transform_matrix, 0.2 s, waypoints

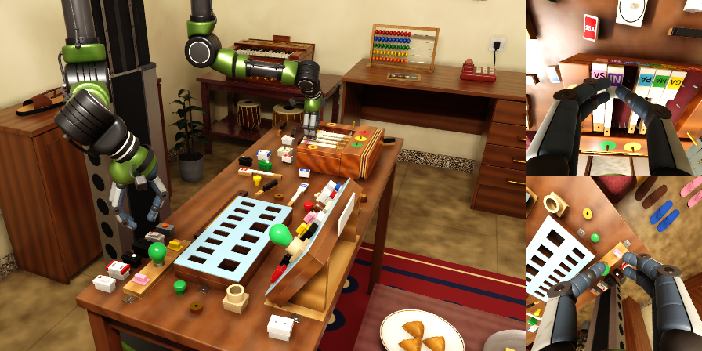R 443 -398 1019, 0 0 -100, -42 -91 0, 24, tips 0 -21 145, 12 20 147, -12 20 147. L 361 435 910, 3 0 -100, -21 98 0, 6, tips 0 10 146, 12 -13 146, -12 -13 147. Base. Camera 1099 -889 1511, -52 72 -45, 81 58 0
right matrix: 0.906 -0.424 -0.003 0.443 -0.424 -0.906 -0.001 -0.398 -0.002 0.002 -1.000 1.019; gripper: 0.024; thumb: 0.000 -0.021 0.145; index: 0.012 0.020 0.147; middle: -0.012 0.020 0.147
left matrix: -0.978 -0.207 0.027 0.361 -0.207 0.978 0.002 0.435 -0.027 -0.004 -1.000 0.910; gripper: 0.006; thumb: 0.000 0.010 0.146; index: 0.012 -0.013 0.146; middle: -0.012 -0.013 0.147
base: 0.000 0.000 0.000

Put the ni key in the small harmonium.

right matrix: 0.906 -0.424 -0.003 0.443 -0.424 -0.906 -0.002 -0.398 -0.002 0.003 -1.000 1.019
left matrix: -0.978 -0.207 0.030 0.360 -0.207 0.978 0.004 0.435 -0.030 -0.002 -1.000 0.905; gripper: 0.000; thumb: 0.000 0.003 0.143; index: 0.012 -0.008 0.144; middle: -0.012 -0.006 0.145
